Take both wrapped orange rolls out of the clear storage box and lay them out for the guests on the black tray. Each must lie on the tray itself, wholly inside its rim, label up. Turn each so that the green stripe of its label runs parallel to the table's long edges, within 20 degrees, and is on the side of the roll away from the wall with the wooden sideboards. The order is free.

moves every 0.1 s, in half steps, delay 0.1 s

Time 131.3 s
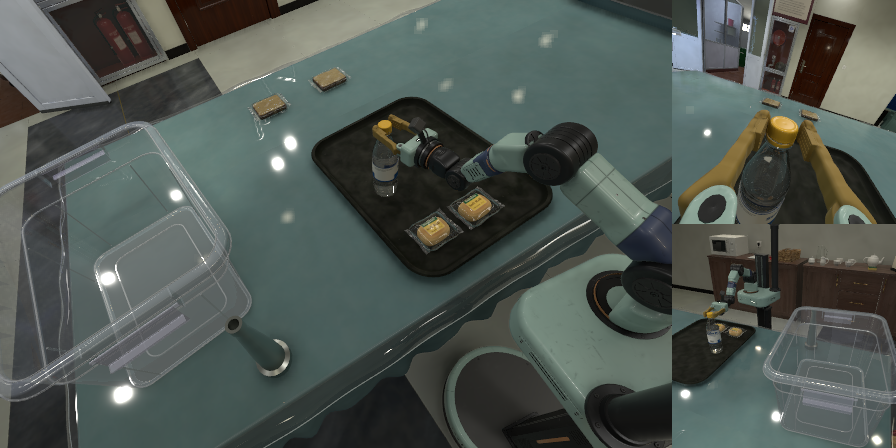C553 R507631418438500579579500562035e565594344

hold
hold
R501500502500500500496
hold
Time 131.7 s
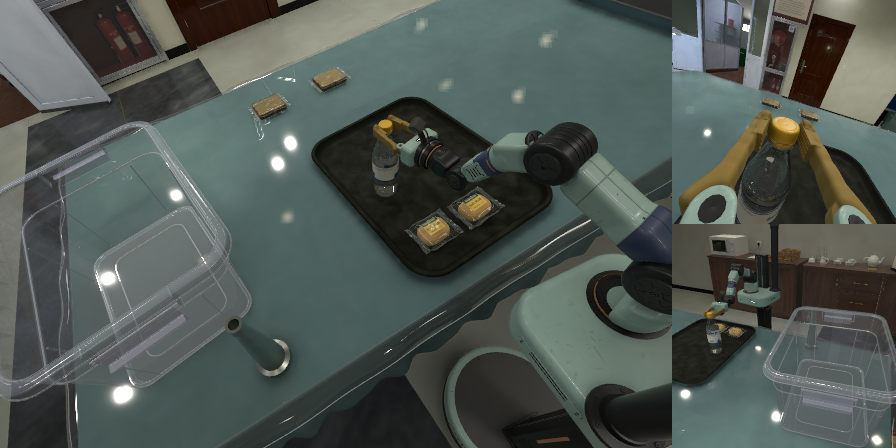C553 R507631418438500579579500562031e565594344

hold
hold
hold
hold
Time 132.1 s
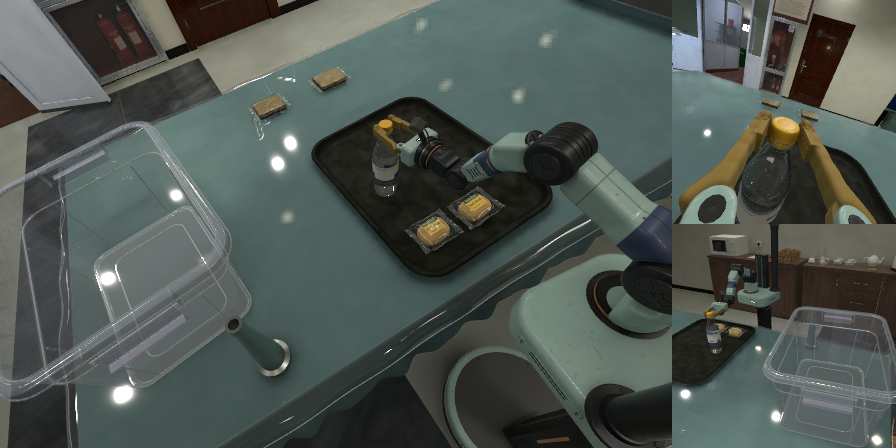C553 R507631418438500579579500562031e565594344

R500494500
R499482498
R496464495
R489448489501496502500
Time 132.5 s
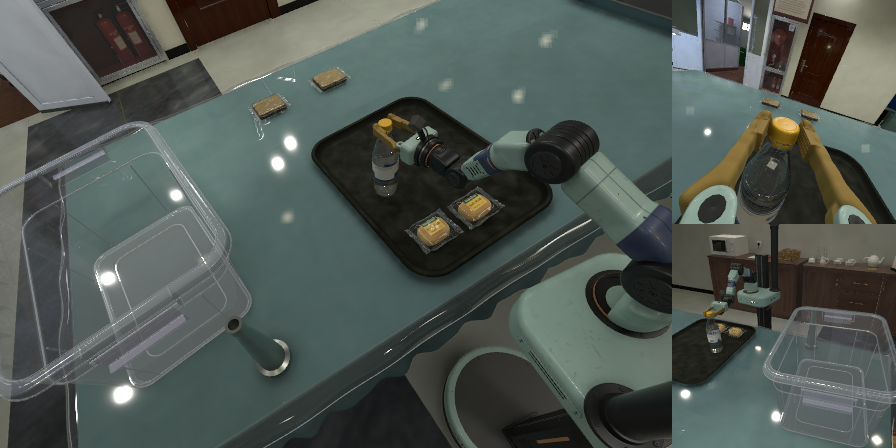C553 R507629418438501579579500562031e566593343

R476446476501492502500
R457452460501488502500
R443466446501484502500
R434480437501482502500
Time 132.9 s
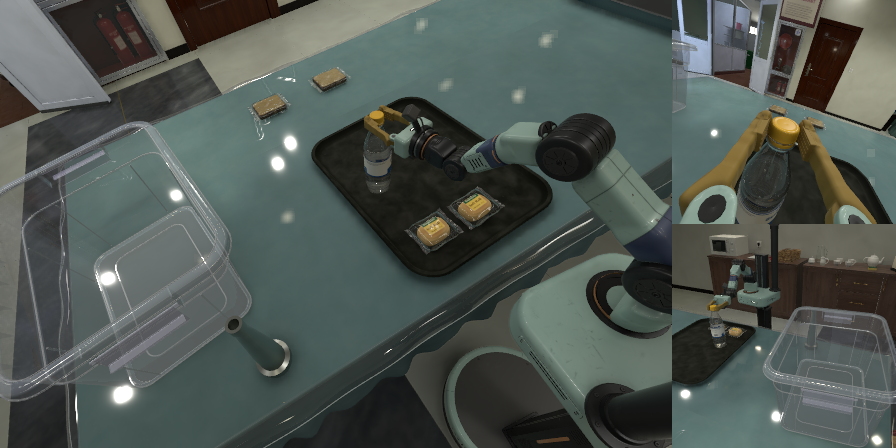C553 R500620412434500575575500566031e566587339

R436490433500480500500
R437496432500480500500
R441500430500480500500
R442502426501480502500
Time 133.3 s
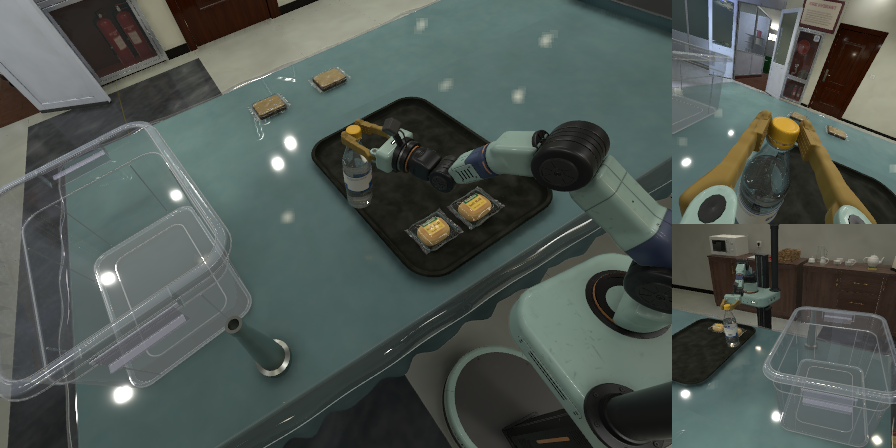C553 R487618399425500566566500575031e562586334

R444504424501480502500
R447508425500480500500
R450508422500480500500
R453508420500480500500
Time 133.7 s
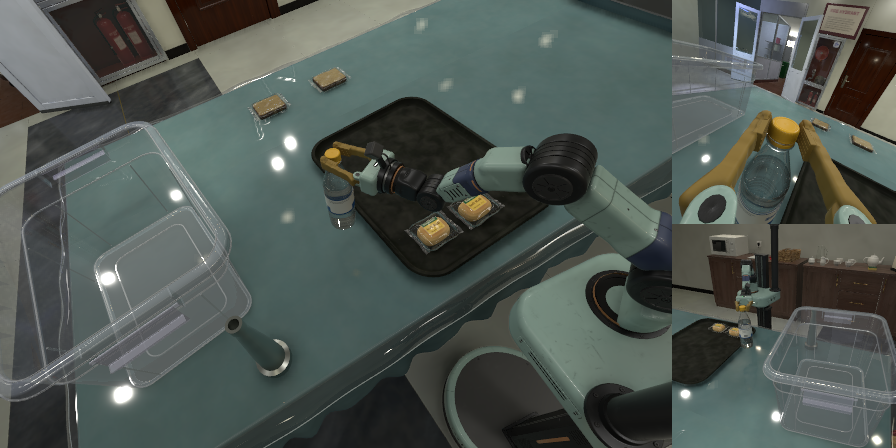C553 R475620383416500555555500584031e558587330

R458510419500480500500
R460512419500482500500
R464512424500482500500
R469512430500484500500
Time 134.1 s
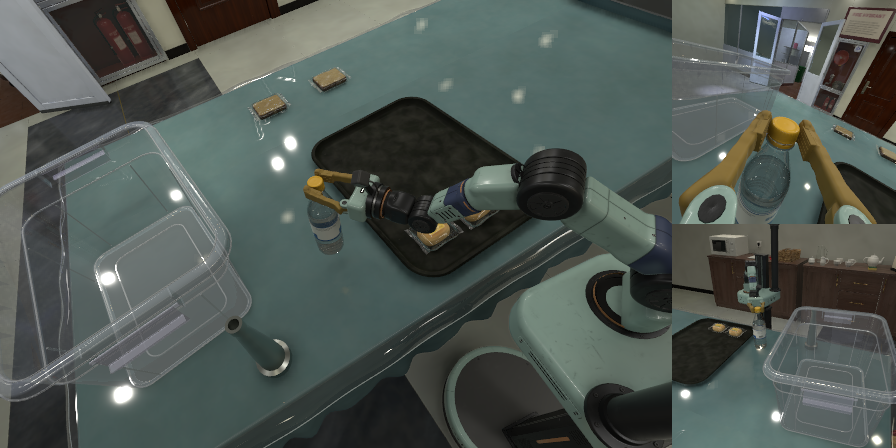C553 R466623367410500544544500590031e554588325

R476516440501486502500
R484520449501488502500
R489524463500490500500
R493528478
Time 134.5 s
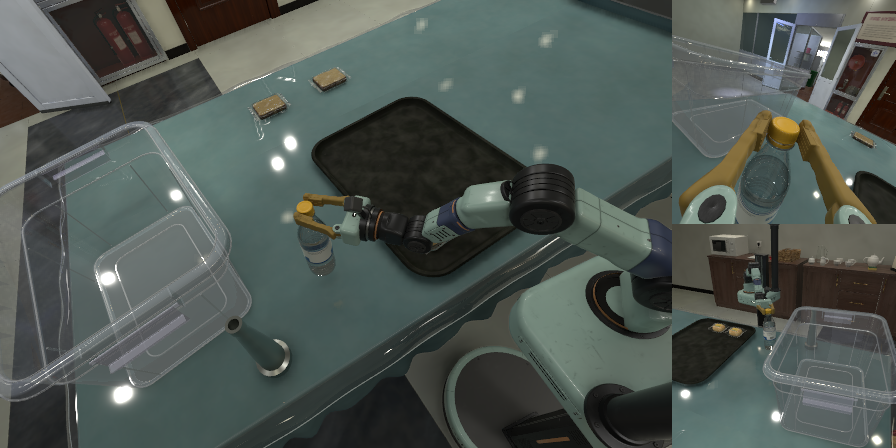C553 R461626355406500535535500594031e551591322

R497526490
R502518496
R502510499
R503504500
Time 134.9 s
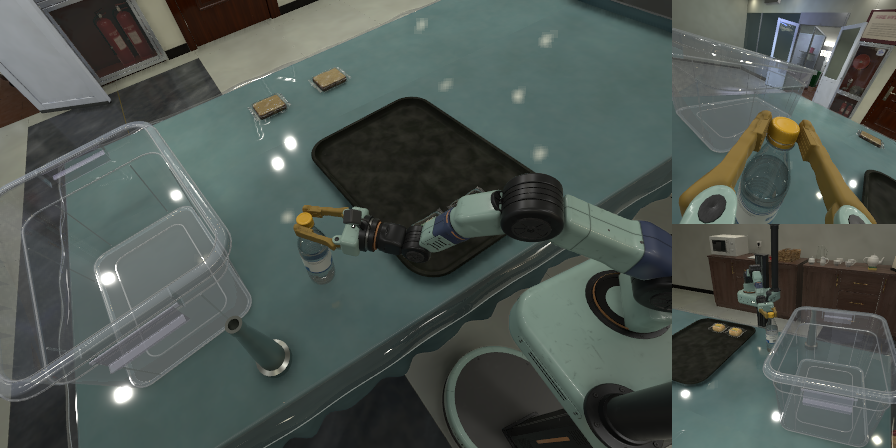C553 R460632353406500534534500594031e549594321

hold
hold
hold
R500502500500498500540
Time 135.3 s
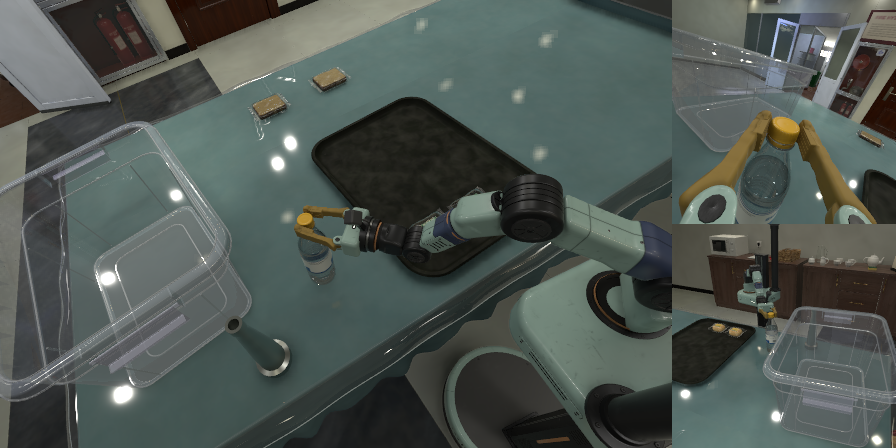C553 R460632353406500534534500594031e549595321

R500502500500498500540
R501502502500500500540
R500502500499500498540
R500502500500500500540
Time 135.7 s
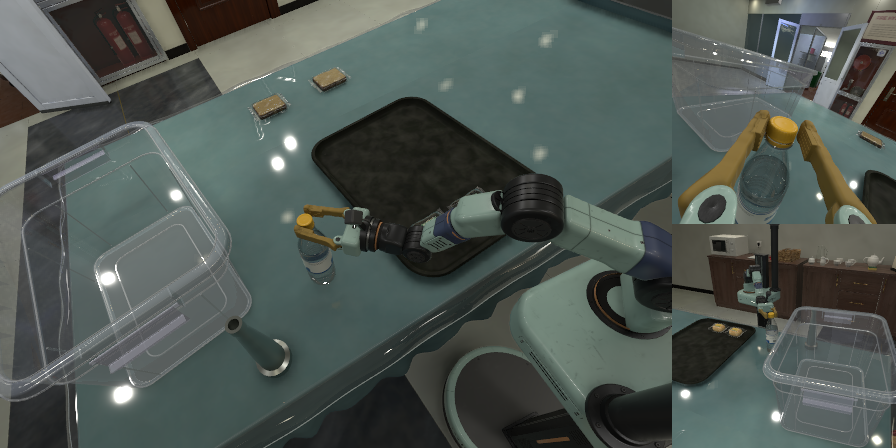C553 R460632353406500534534500594046e549595321

R500500500500500500540
R502500499500500500524
hold
hold
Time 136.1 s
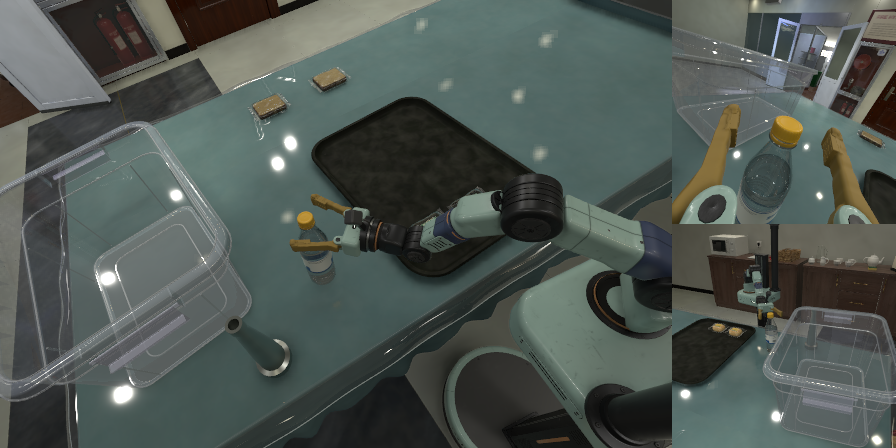C553 R460632353406500533533500594100e549595321

hold
hold
hold
R506498498
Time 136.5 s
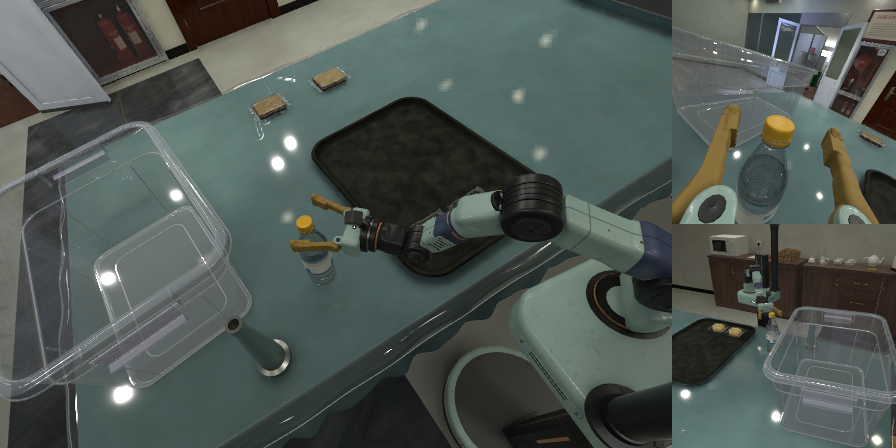C553 R460632353406500533533500594100e549595321

R522498493
R542494485499500498500
R558488480498500497500
R566482477498500494500
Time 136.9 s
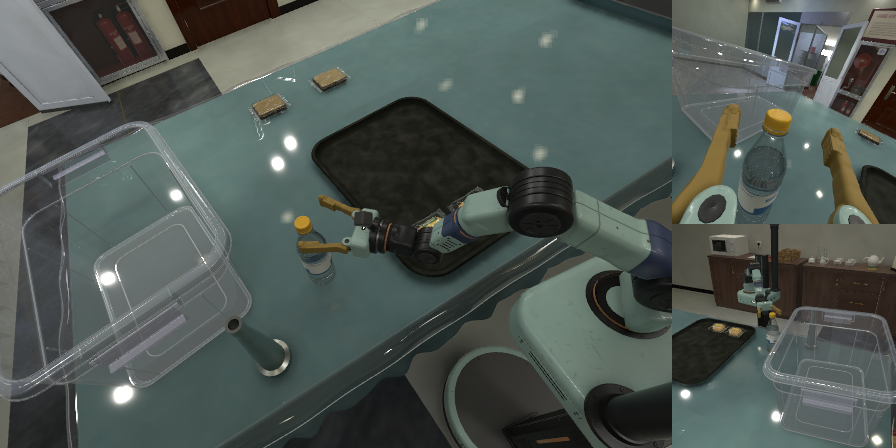C553 R466631351406501533533500594100e550592321

R566476477498500494500
R560472479497498492500
R552472482497498492500
R542474485498500494500
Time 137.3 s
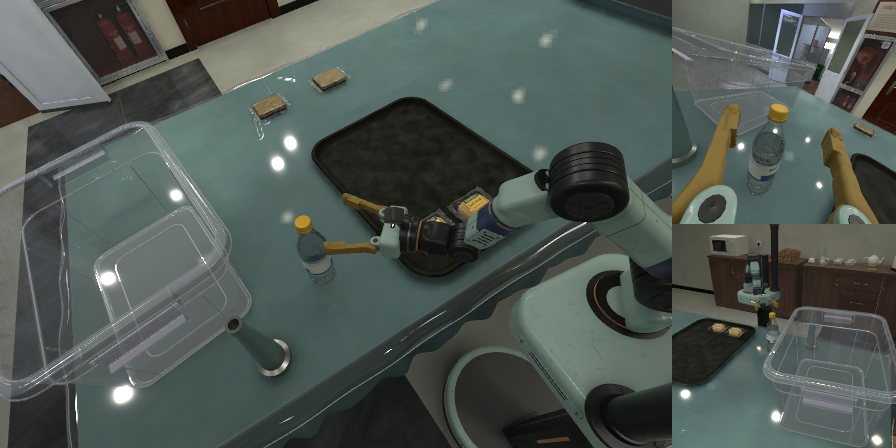C553 R479626346406506533533500594100e558580318

R533480490498500494500
R521484494499500496500
R510492497
hold
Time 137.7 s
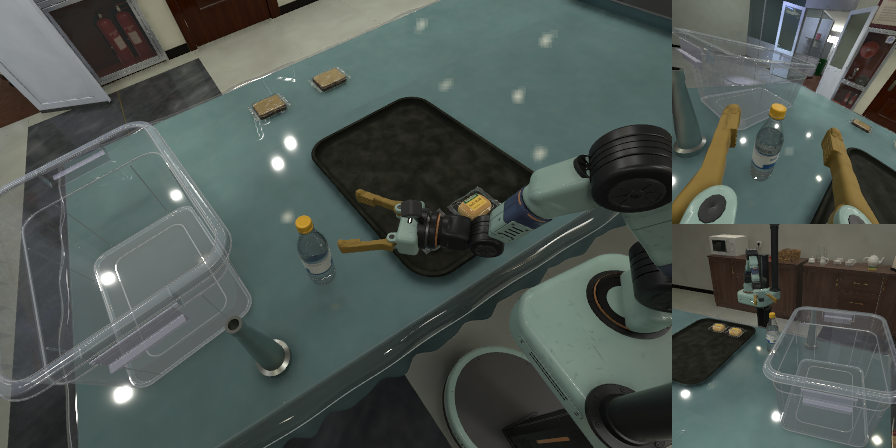C553 R485622344406510533533500594100e565573316

hold
hold
hold
hold
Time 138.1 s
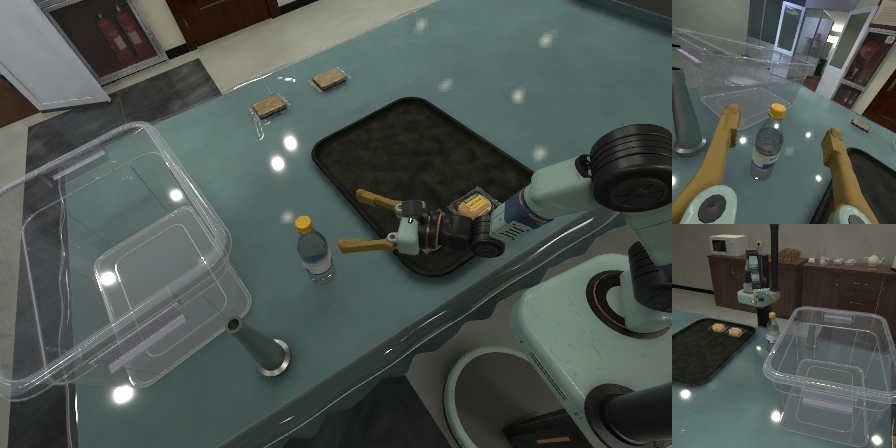C553 R485622344406510533533500594100e566573316

hold
hold
hold
hold
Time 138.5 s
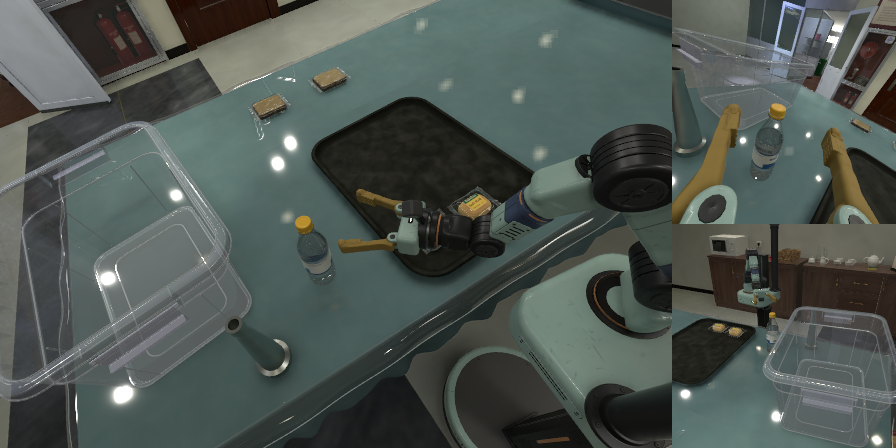C553 R485622344406510533533500594100e566573316

hold
hold
hold
hold
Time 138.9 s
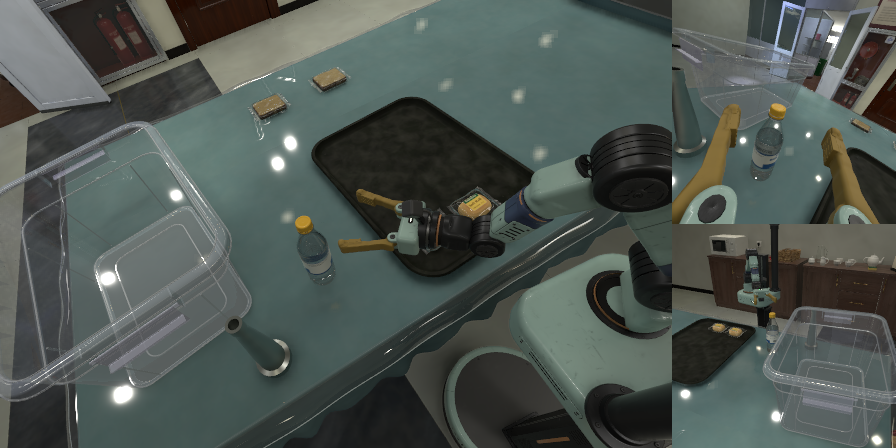C553 R485622344406510533533500594100e566573316

hold
hold
hold
hold
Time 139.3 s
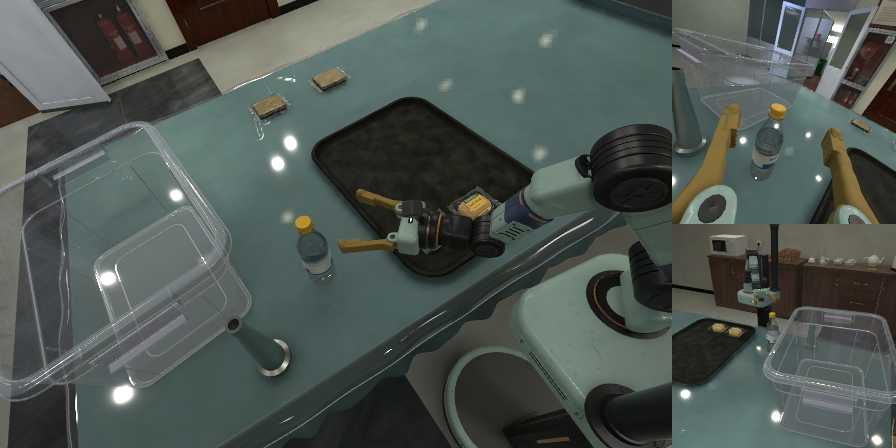C553 R485622344406510533533500594100e566573316

done
